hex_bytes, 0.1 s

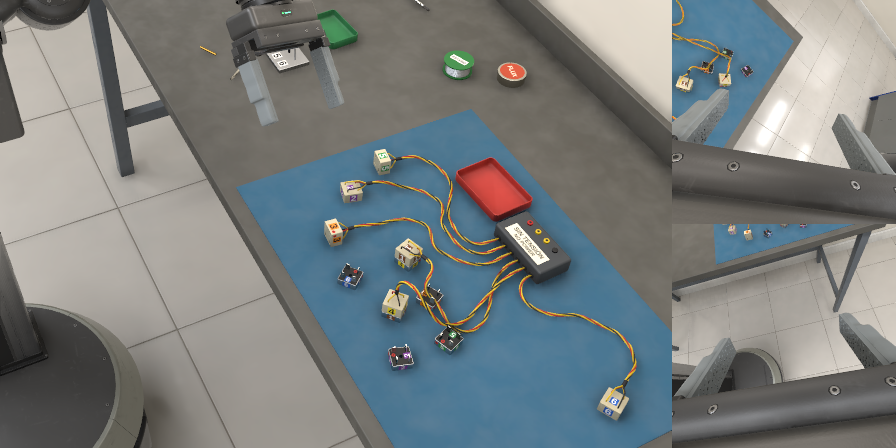R -440 738 572, 67 67 30, 42 -1 -91, 110. L -12 738 846, 35 66 -67, -64 -35 -68, 110. Camera 1061, 3 75 67, 100 -4 0

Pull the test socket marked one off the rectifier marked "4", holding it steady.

7937FD86680080080000079C7CA862800800800000
